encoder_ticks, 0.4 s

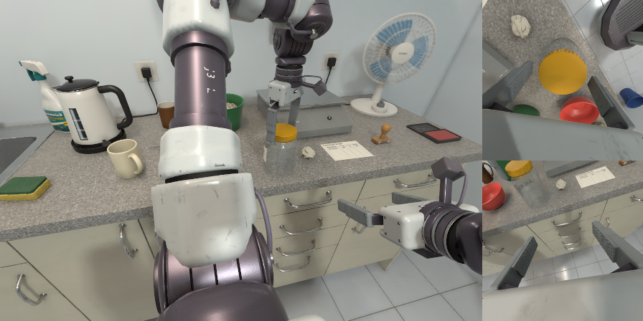R joints 93 -5 -76 103 -48 -17 -74, 387 323 117, 9 85 -53, 100 -9 3, 104. L joints 0 137 -22 89 -68 47 -143, 311 603 141, 0 0 -100, -80 -61 0, 104. Torso joints 615. Camera 74 89 432, 18 79 -58, 97 -23 0
3102,1987,1183,3216,1499,1854,1203,104,2043,3606,1798,3065,1278,2582,422,104,615

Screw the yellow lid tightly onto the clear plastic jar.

3102,1987,1184,3217,1498,1854,1203,104,2037,3654,1796,3026,1254,2636,389,104,614
